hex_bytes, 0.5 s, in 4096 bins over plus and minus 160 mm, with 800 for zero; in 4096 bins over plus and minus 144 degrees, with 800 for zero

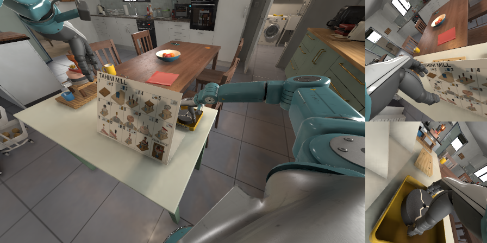R 15 466 511, -8 99 7, -77 -11 63, 92, tips 17 -16 121, 22 91 126, 5 92 127. L -285 161 380, 0 100 0, 35 0 -94, 67, tips 15 -6 125, 21 -87 125, 4 -87 125. Base. Camera 493, 0 71 70, 100 0 0

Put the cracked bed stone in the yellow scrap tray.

7FB80281B8008008000008286E77C98169C08297F88FB8168008008008008008004DC800800800800800800800800800800800800
